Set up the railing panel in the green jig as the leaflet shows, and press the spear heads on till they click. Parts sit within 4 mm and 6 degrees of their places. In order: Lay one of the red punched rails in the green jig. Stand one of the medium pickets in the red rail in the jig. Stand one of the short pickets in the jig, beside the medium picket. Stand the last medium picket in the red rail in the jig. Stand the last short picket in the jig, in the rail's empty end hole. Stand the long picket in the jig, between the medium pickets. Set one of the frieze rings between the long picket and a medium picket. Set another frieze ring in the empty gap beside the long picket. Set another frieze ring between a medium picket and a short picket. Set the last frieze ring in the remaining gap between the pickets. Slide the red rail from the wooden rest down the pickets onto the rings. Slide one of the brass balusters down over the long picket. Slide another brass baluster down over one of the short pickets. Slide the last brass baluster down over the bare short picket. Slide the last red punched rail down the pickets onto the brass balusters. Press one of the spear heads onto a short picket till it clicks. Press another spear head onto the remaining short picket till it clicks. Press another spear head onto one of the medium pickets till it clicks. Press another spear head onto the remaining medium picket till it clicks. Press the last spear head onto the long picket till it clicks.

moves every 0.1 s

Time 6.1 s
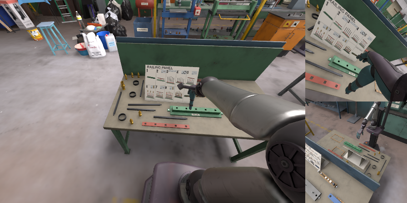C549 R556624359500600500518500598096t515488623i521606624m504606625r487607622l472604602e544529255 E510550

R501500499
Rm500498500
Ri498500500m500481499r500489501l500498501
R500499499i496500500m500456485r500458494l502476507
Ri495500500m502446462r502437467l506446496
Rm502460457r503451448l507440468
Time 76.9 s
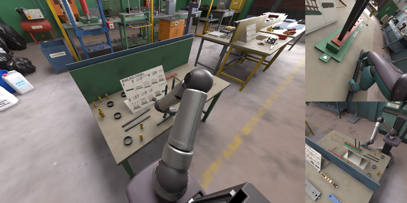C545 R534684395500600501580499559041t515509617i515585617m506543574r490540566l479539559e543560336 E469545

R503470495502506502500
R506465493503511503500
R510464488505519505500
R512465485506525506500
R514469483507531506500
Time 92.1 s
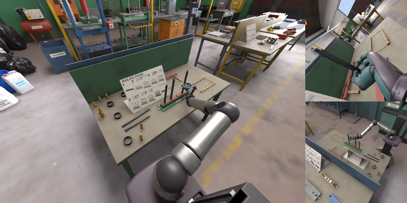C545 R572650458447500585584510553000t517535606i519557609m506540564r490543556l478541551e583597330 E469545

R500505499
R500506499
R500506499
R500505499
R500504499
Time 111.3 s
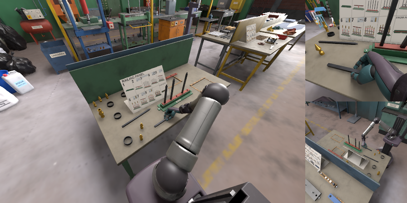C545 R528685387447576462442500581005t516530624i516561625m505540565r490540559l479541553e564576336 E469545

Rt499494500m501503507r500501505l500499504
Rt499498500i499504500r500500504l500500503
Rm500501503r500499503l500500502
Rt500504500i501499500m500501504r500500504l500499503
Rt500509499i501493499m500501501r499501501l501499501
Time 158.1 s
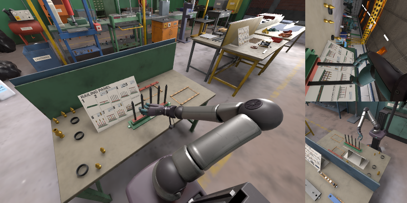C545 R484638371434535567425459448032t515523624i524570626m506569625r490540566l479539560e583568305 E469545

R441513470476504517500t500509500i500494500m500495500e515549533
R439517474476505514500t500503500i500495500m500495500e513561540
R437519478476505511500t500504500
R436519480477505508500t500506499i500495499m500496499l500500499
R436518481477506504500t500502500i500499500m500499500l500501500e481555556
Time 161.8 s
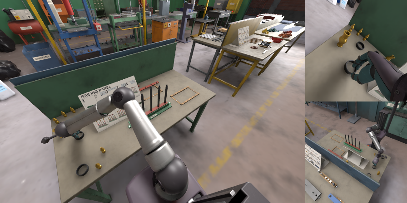C545 R372674345500600500440500580017t515531625i524563626m506562625r490540566l479539560e470583339 E469545

R503511499
R503520498
R502524498
R502522499
R502516500
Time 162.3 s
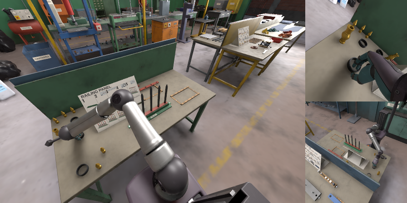C545 R373681344501600500440500580017t515531625i524563626m506562625r490540566l479539560e468587340 E469545

R501508500
hold
hold
hold
Rt500506500i500494500m500495500
hold
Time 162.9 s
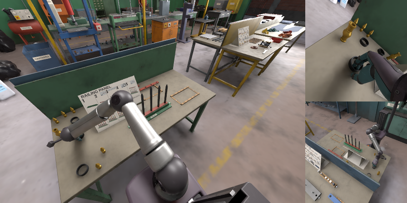C545 R373684344500600500440500580015t515532625i524562626m506561626r490540566l479539560e467588340 E469545

Rt500506500i500493500m500495500
Rt500505500i500493500m500494500
Rt500505500i500493500m500494500
Rt500502499i500497499m500499499
Rt501508497i499496498m500498498r500500499l500501499
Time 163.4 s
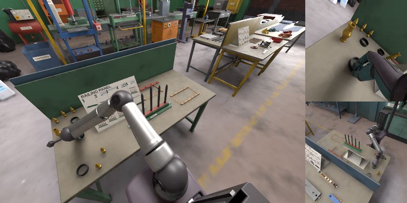C545 R373684344500600500440500580003t515537625i524554627m506555626r490540566l479539560e467588340 E469545

Rt501514495i498495497m500496497r500500497l501500497
Rt502516494i498493497m500494497l501500497
Rr500500497l501501497
Ri498492497m499493497r500500497l501501497
Rr500500497
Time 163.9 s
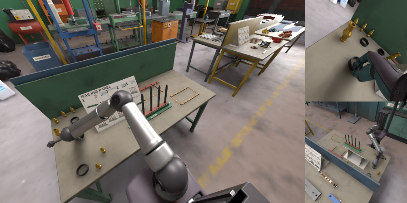C545 R373684344500600500440500580001t515539624i524554626m507555625r490540562l479540556e467588340 E469545

Rr500500497l500500498
hold
R502498500r500501497l500500498
R502496500
R502492500
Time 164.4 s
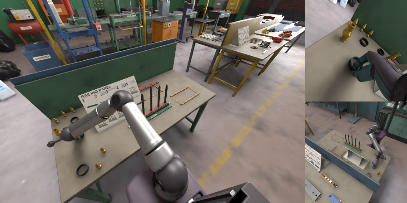C545 R373683344500600500440500580001t515539624i523554626m506555625r490541557l479540552e467588340 E469545

R502486499500501501500r499501499l500501499
R504479498499502502500
R508471497497505503500
R514463497495509505500m499492496r500502499l500501499
R523458497492514506500
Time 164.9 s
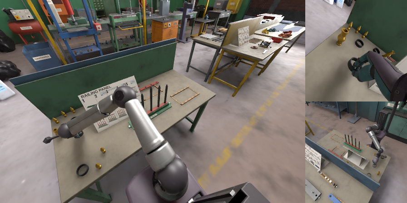C545 R375675344497600497444501583001t515539624i523554626m506556626r490542556l478541551e471582340 E469545

R531456498489519508500
R540458500486525509500e543470506
R548461503484529510500
R555466507483532509500
R559470511482533508500
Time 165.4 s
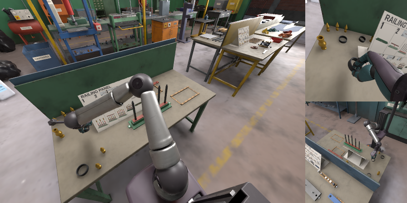C545 R393656344478596481481515597001t515539624i523554626m506556626r490543556l478542551e490568342 E469545

R562475515482534506500
R564479518483535505500
R566484518484536503500
R568487518485536502500
R569491516485537501500
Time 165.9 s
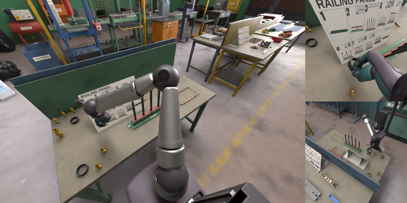C545 R419648351459588476529538588001t515539624i523554626m506556626r490543556l478542551e513558339 E469545

R570494515486537500500
R570497513488538500500
R570500510490538499500
R570503508492538499500
R570506505493538499500
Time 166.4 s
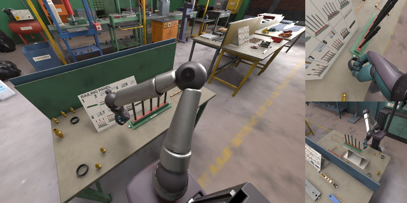C545 R448648356448585488569549553001t515539624i523554626m506556626r490543556l478542551e532550329 E469545

R570509505495539500500t501513496
R569511505497539502500
R568512507500538504500
R566513510502537505500
R564513516504536507500
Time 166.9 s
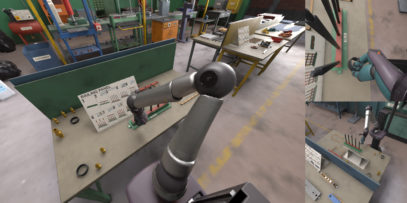C545 R477653361445582517584555507001t515539624i523554626m506556626r490543556l478542551e542543314 E469545

R561512523506535509500
R558511530508533512500
R554509536509531514500
R550507541510528515500
R545506545510525515500
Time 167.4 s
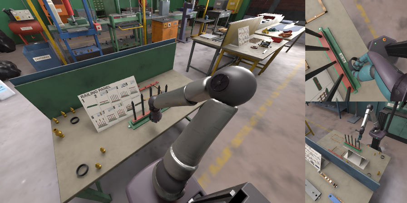C545 R500657377447567552567571478001t515539624i523554626m506556626r490543556l478542551e549542306 E469545

R537505545510521514500
R529505544508517512500
R518504539507513510500
R509504534505509507500
R501503525503505504500
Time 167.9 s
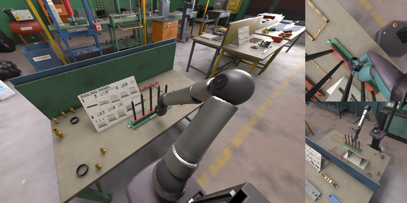C545 R510659395451552569549583473001t515539624i523554626m506556626r490543556l478542551e554547311 E469545

R497503518502503502500
R496502511
R496501506
R497500502
hold
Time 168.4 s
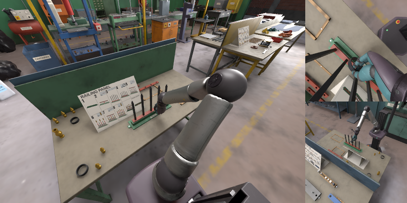C545 R509660399451551571548583473001t515539624i523554626m506556626r490543556l478542551e554549316 E469545

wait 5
R499500498
hold
hold
R500499499
hold
hold
hold
hold
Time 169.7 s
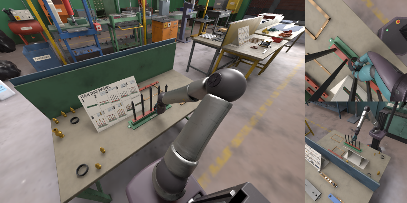C545 R509660399451551571548583473001t515539624i523554626m506556626r490543556l478542551e553549316 E469545

hold
R499499501
R498500503500499501500
R495501507500498501500
R493502510500498502500
R492502511501498502500
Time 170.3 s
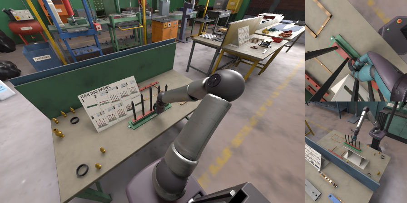C545 R507660402449550570547584474001t515539624i523554626m506556626r490543556l478542551e554551318 E469545

R492502511503499503500
R494502508507499505500
R496502506509500506500
R499501502510500507500e479490501
R500502498508500506500e480490501
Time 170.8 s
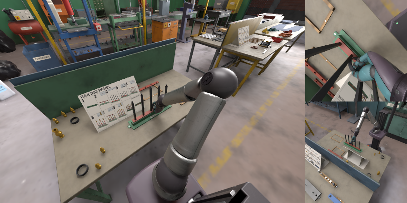C545 R505661405445539574541590483001t515539624i523554626m506555625r490543556l478542551e551551321 E469545

R499508492505499506500e514509502
R500505494506499506500t503513495m500492496e556533499
R503502497510500508500e583554495
R505498500514501510500t503517494i500498499m500495497e584563491
R504497500513501509500e565557490
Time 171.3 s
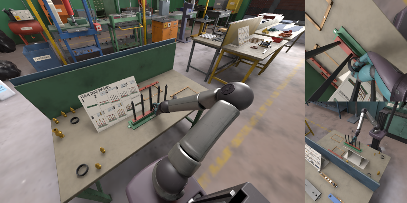C545 R504662404441525577532594493001t515536625i523551625m507553625r490543556l478542551e569563320 E469545

R502497500510501507500
hold
Rt501514495i498493497m499493496
hold
hold
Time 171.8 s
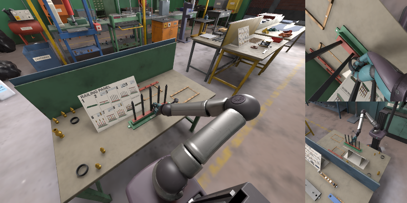C545 R505661404441515579527596502001t516538624i523554625m506554624r490543556l478542551e581575318 E469545

hold
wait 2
R500500499501501501500
R500500499503501502500
R500501499504502503500
R500500499506502504500t500514495m499494498
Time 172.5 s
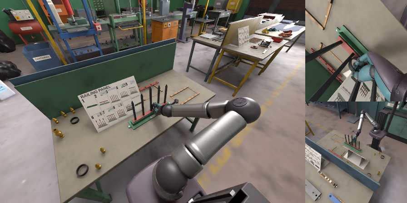C545 R505662404442512580525597503001t516538624i523554625m506554624r490543556l478542551e584579317 E469545

R500500499505502503500
R500499499505502503500
R500499499
hold
hold
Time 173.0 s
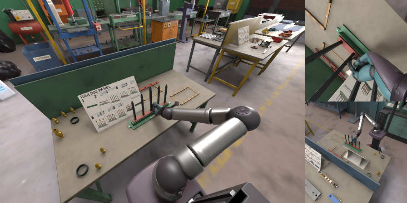C545 R505661404443505582521597508001t515539624i523554625m506555625r490543556l478542551e590589316 E469545

hold
hold
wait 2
R500499499500499500500
R500499499499497500500
R501500499499496499500
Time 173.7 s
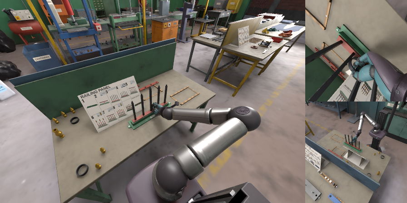C545 R505661404442505581521597508001t515539624i523554625m506555625r490543556l478542551e589588316 E469545

R501501499499496499500
R501501499499497499500
R500501499
R500500499
hold
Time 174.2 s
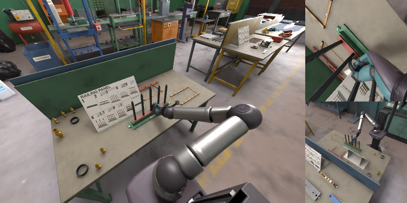C545 R505662404439507579522597508001t515539624i523554625m506555625r490543556l478542551e588585316 E469545

hold
Rt500511496i500495498m500495497
Rt500504499i500498500m500498499
Rt500499500i500501500m500501500
Rt500497500i500503500m500503500
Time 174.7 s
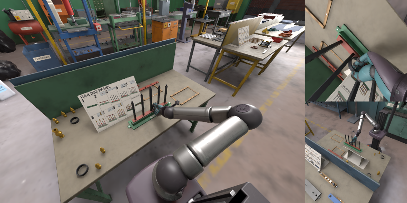C545 R505662404439507579522597508004t515537625i524555626m506556625r490543556l478542551e588585315 E469545

Rt500495500i500505500m500505500
Ri500504500
Rt500498500i499503500r500499502l500499501
Ri500502500m500501500r500500504l501497503
Rr500499504l500499504
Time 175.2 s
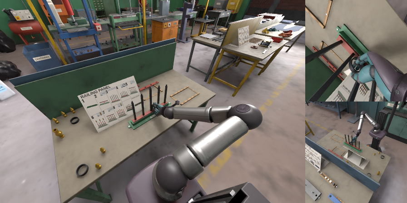C545 R505662404439507579522597508012t515533624i523560626m506560625r490542558l478540552e588585316 E469545

Rr500498506l500499503
Rr500498505l500501504
Rr500500503l501499504
Rr500500502l501499504
Rr500500502
Rt500498500i500502500m500502500
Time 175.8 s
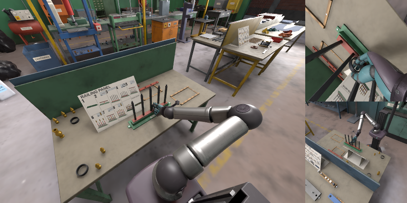C545 R505662404439507579522597508013t515533624i524561626m506561625r490541566l479539559e588585316 E469545

R501500497
R503500494
R506499489
R506498483499501499500
R503496476498502498500
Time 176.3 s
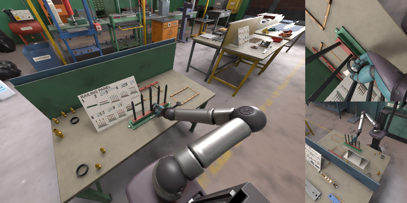C545 R507662400440508579522597507017t515531624i524563626m506562625r490541566l479539560e590585313 E469545

R497494469496503497500
R487491463494505495500
R477489459491507493500
R463487456489509492500
R455485455487511491500e443450527
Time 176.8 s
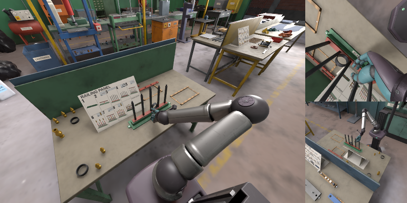C545 R501659386447520582529595496017t515531624i524563626m506562625r490541566l479539560e581571313 E469545

R449485455486513492500e435455530
R446484455485513493500e433462529
R445485455485514495500e435472528
R444486454484514497500e440482528
R444488455483515499500e444491528
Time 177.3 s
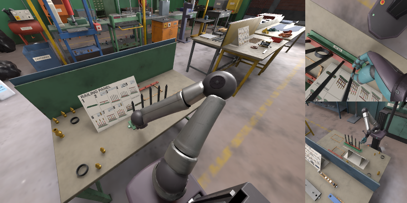C545 R478653365468544584534588467017t515531624i524563626m506562625r490541566l479539560e555556325 E469545

R443489455482515501500e447498529
R442491456481515503500e450505529
R442493456481516505500e452510529
R442496457479516506500
R443498458478517507500
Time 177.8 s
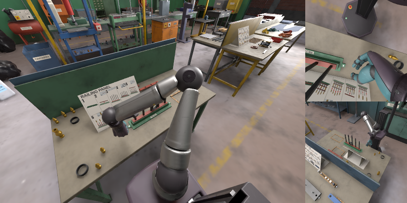C545 R454651346484566574519575437017t515531624i524563626m506562625r490541566l479539560e534557337 E469545

R444501459476517507500
R444505460476517507500
R445508460475517506500
R446511460475517505500e457534525
R447515460475517504500
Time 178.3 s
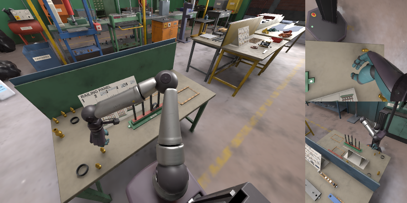C545 R430655328493587549494548413017t515531624i524563626m506562625r490541566l479539560e515568347 E469545

R449518461475516503500
R451522461475516502500
R453524461476515502500
R457527463478515501500
R462527466480513501500
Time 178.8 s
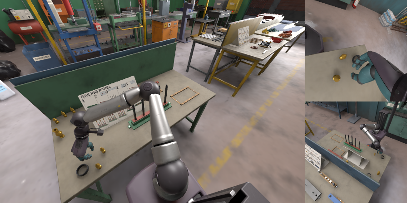C545 R410665311500599517472516405017t515531624i524563626m506562625r490541566l479539560e497585354 E469545

R469525471484511501500
R476521476487509501500
R484515484491506501500
R491510489494504501500
R496505495497502501500
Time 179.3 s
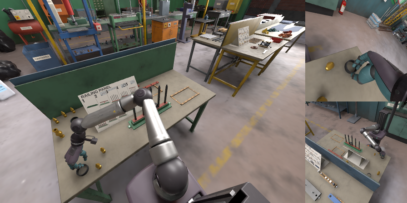C545 R401673302500600500462500408017t515531624i524563626m506562625r490541566l479539560e489597356 E469545

R499502497
hold
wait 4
R502499500
R502499501
hold
